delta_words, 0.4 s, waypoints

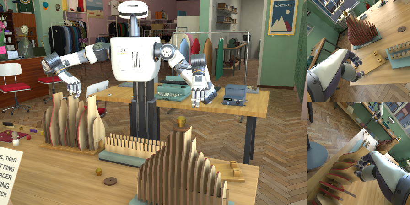R -440 345 1454, 0 100 0, 95 0 -31, 2, tips 16 40 124, 21 57 123, 4 56 122, -10 40 67, -22 39 60. L 194 345 1259, 0 100 0, 10 0 99, 23, tips 15 -28 124, 23 -66 126, 6 -66 125, -10 -40 66, -21 -39 59. Base. Camera 637, 0 26 97, 100 1 0

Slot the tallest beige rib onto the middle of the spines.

R up 6 close 2t500510496i500495498m500496498r500500500l500500499 L open 1t500501500i499500500m500500500r500500501l500500500 B500500500
